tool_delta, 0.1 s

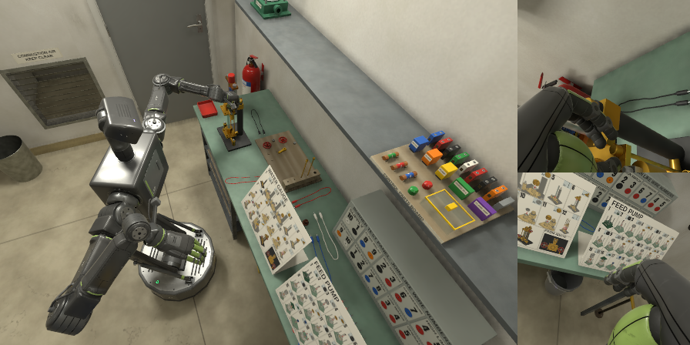R -209 908 342, -1 100 0, 100 1 -6, 96, tips 15 -12 123, 21 106 124, 4 106 125, -13 107 122, -28 104 102. L -104 1024 1227, -3 98 21, -65 14 -75, 16, tips 15 -30 124, 25 -61 126, 7 -60 126, -10 -43 56, -22 -42 51. Base. Camera 2114, 3 80 60, 100 -4 0

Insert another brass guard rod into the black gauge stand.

R500500500t500500500 L498498489500500500501t500498500i500500500m500498500r500502503l501502502 B500500500
